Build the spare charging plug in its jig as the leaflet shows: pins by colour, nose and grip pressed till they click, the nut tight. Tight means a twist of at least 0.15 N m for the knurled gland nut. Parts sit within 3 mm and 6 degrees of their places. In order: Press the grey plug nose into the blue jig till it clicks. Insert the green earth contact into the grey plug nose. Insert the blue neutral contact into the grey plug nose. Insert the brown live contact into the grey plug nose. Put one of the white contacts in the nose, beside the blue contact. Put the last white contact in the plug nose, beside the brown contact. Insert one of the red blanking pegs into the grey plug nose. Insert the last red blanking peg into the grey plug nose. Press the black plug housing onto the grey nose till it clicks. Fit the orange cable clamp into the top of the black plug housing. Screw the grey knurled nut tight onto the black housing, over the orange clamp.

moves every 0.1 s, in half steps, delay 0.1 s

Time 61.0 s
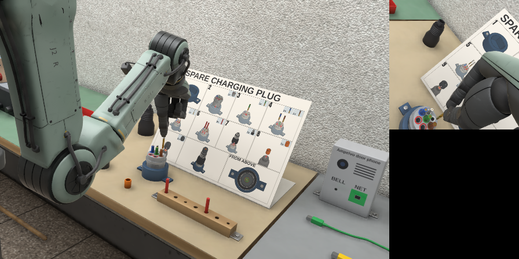C521 R493592479500600500518500598000t519546649i522565651m508554577r487551568e455578385

R497508504
R497510504
R499510503
R500510500
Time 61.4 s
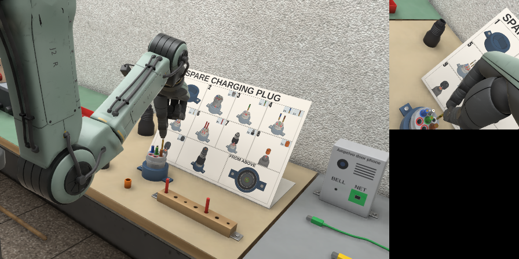C521 R493594480500600500518500598000t519546649i522565651m508554577r487551568e454578385

R500512500t503510497
R500512500
R500510500
R500510500
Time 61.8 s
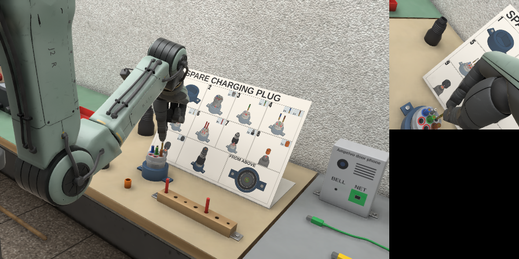C521 R493596480500600500518500598000t520546649i522565651m508554577r487551568e454578384

R499512498
R501512497
R501510497
R499510498
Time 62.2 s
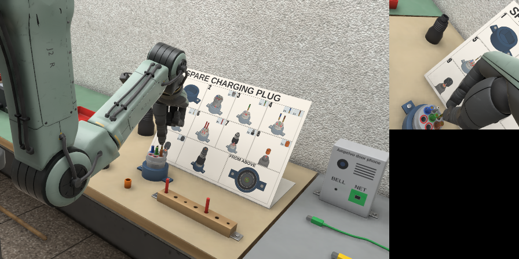C521 R493599480500600500518500598000t520546649i522565651m508554577r487551568e453578382

R499510498
R501508497
R501504497
R499502498
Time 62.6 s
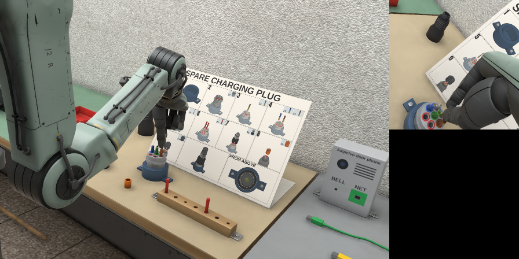C521 R493601479500600500518500598000t520546649i522565651m508554577r487551568e452579381

hold
hold
Rt501507498i501494498
Rt500502500i500498500
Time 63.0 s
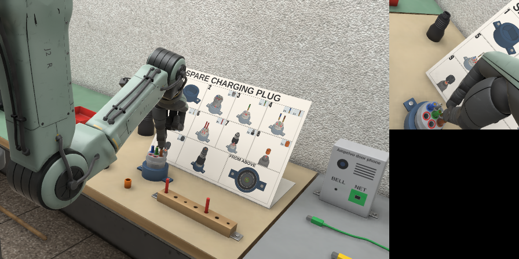C521 R493601479500600500518500598000t520546649i522565651m508554577r487551568e452579381

Rt500499500i500501500
hold
Rt500499500i500501500
Ri500503500
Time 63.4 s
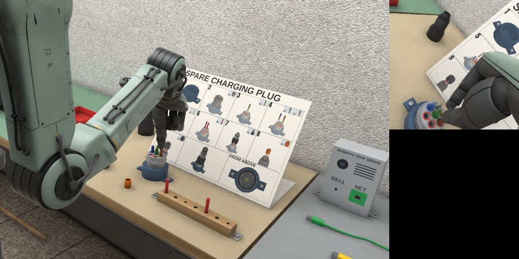C521 R493601479500600500518500598000t520542650i522564651m508554577r487551568e452579381

Rt501498499i499507500
Rt500495499i498513499m500499504r500499504
Rt500493498i498516498m500499508r500499506
Rt499496499i499507499m500499508r500499506
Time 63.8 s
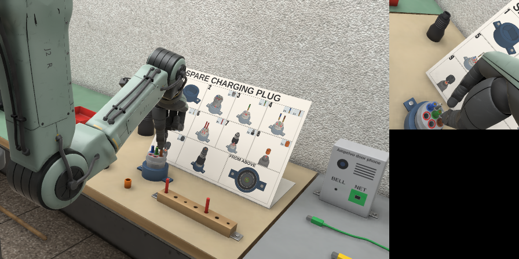C521 R493601479500600500518500598006t520538649i521574650m508553581r487550572e452579381

Rt500499500i500500501m500500506r500499506
Rt500502501i500496501m500499504r500498505
Rm499500503r500499504
Rm499500502
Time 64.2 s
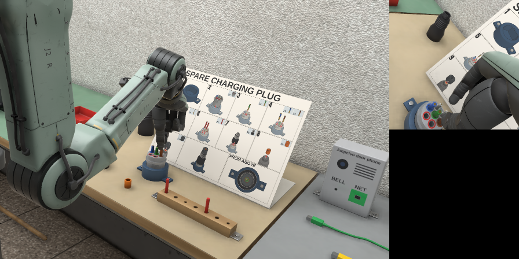C521 R493601479500600500518500598006t519538649i521575651m508552588r487548578e452579381

R500496500m500500502r500500501
R502480495m500500501r500500501
R505470482
R511484454
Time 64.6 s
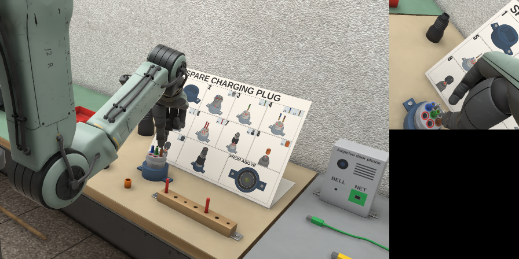C521 R493597477500600500518500598005t519538649i521574651m508552589r487549580e452579381

R515508426
R518520409500500500500
R519522404
R519524408
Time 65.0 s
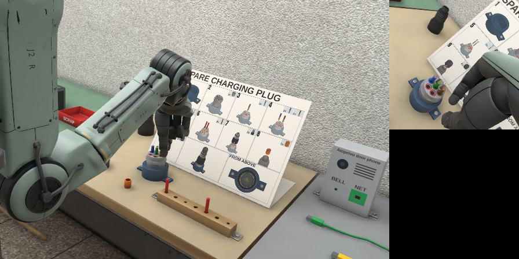C521 R497600459500600501518499598005t519539649i521574651m508552589r487549580e444579370

R518528418
R513538445
R506542472
R502538490
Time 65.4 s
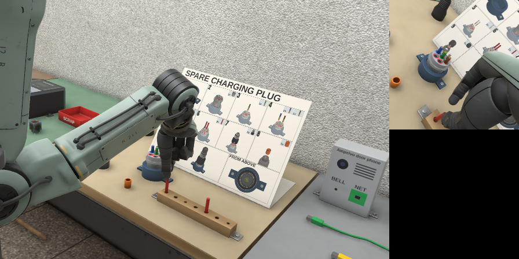C521 R500607446500600501518499598005t519539649i521574651m508552589r487549580e435577364

R501528497
R500514500
R500504500
hold
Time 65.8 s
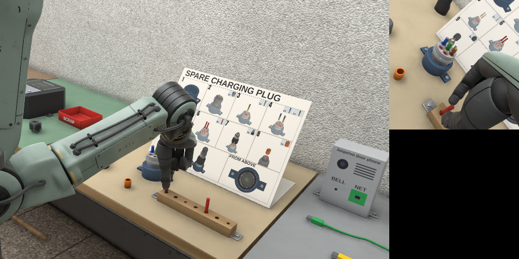C521 R500611446500600500518500598005t519539649i521574651m508552589r487549580e434577364

hold
R500500500t500504500i501496500
Rt500506500i501493500
Rt500506500
Rt500506500i501493500
Ri501494500
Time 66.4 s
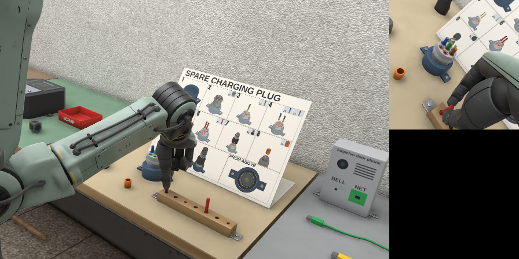C521 R500611446500600500518500598000t520544649i522569651m508552589r487549580e434577364

Rt501505498i501495498r500500499
Rt501508496i501491496m500500497r500500497
Rt501511495i501489495m500500496r500500496
R500496500t501511496
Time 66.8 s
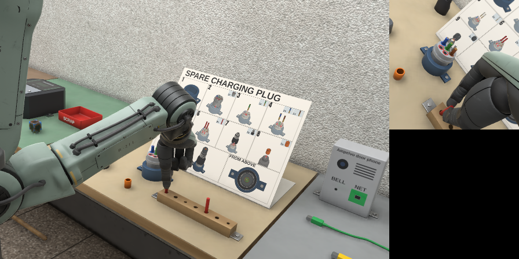C521 R500611446500600500518500598000t520545649i522567650m508552588r487549578e434577364

R500478500m500500496r500500497
R500458500m500500496r500500497
R498438505r500500497
R495424516m500500496r500501497
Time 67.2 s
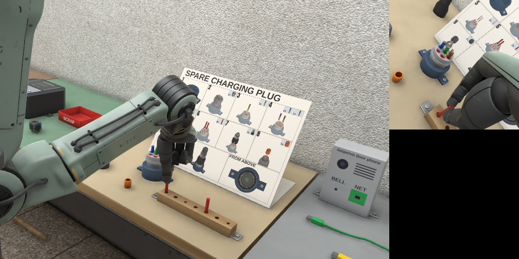C521 R500605446500600500518500598000t519545648i522567650m508552583r487549574e437578365

R483428542m500500496r500501497
R469440569
R461460588m500500497r500501497
R459480594
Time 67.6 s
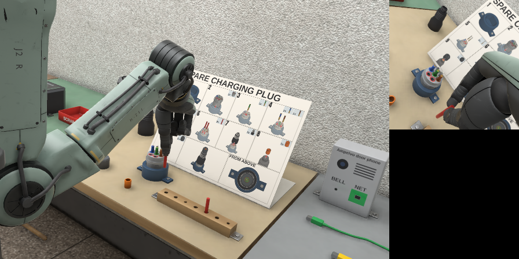C521 R495590457500600500518500598000t519545648i522567650m508553579r487550571e447579373

R461490588m500501498r500501498
R467494574m500501498r500501498
R479512548
R489524523
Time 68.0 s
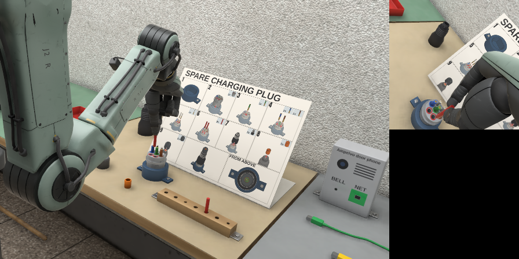C521 R487588475500600499518501598000t519545648i522567650m508554576r487551568e452579382

R496518506
hold
R502502499
hold
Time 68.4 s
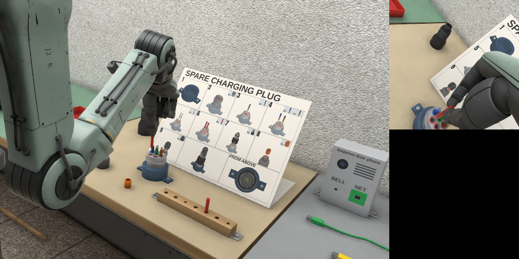C521 R486592476500600500518500598000t519545648i522567650m508554576r487551567e452579381

hold
hold
R499502498
R499506498
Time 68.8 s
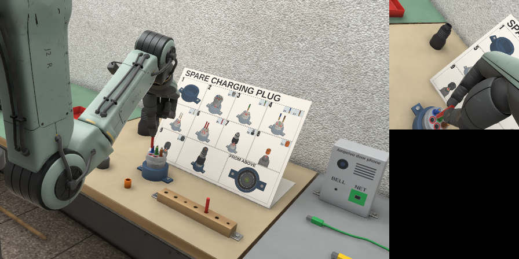C521 R486592476500600500518500598000t519545648i522567650m508554576r487551567e451579380

R499510498
R499512498
R499512498
R500510500
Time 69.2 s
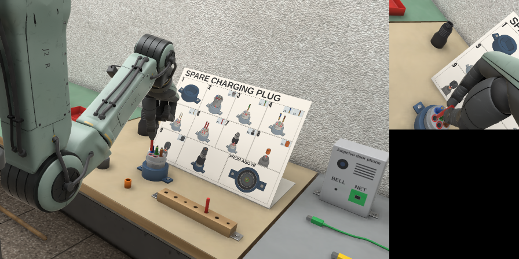C521 R486594476500600500518500598000t519545648i522567650m508554576r487551567e451579379

R500510500
R500512500
R500512500
R500510500t503510497
